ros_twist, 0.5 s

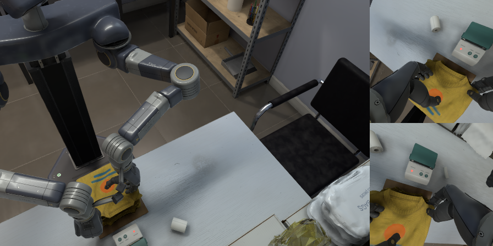R 500 -71 101, -56 18 -81, 77 -25 -58, 0, tips 15 40 124, 21 54 126, 4 54 125, -13 49 121, -27 50 110. L 451 28 118, -21 -53 -82, -31 -76 57, 62, tips 15 -8 124, 21 -85 125, 4 -85 125, -13 -86 121, -27 -88 109. Base. Camera 888 -49 1070, -48 36 -80, 53 85 7

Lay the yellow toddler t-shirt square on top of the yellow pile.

right_twist: {linear: {x: -0.007, y: 0.002, z: 0.005}, angular: {x: 0.00, y: 0.00, z: 0.00}}
right_gripper: {position: 0.009}
right_thumb: {thumb_x: -0.001, thumb_y: -0.022, thumb_z: 0.006}
right_index: {index_x: -0.001, index_y: 0.019, index_z: 0.003}
right_middle: {middle_x: 0.000, middle_y: 0.015, middle_z: 0.003}
right_ring: {ring_x: 0.000, ring_y: 0.022, ring_z: 0.000}
right_little: {little_x: -0.001, little_y: 0.022, little_z: 0.000}
left_twist: {linear: {x: 0.000, y: 0.001, z: 0.000}, angular: {x: 0.00, y: 0.00, z: 0.00}}
left_gripper: {position: 0.062}
left_thumb: {thumb_x: 0.000, thumb_y: 0.000, thumb_z: 0.000}
left_index: {index_x: 0.000, index_y: 0.000, index_z: 0.000}
left_middle: {middle_x: 0.000, middle_y: 0.000, middle_z: 0.000}
left_ring: {ring_x: 0.000, ring_y: 0.000, ring_z: 0.000}
left_little: {little_x: 0.000, little_y: 0.000, little_z: 0.000}
cmd_vel: {linear: {x: 0.000, y: 0.000}, angular: {z: 0.000}}
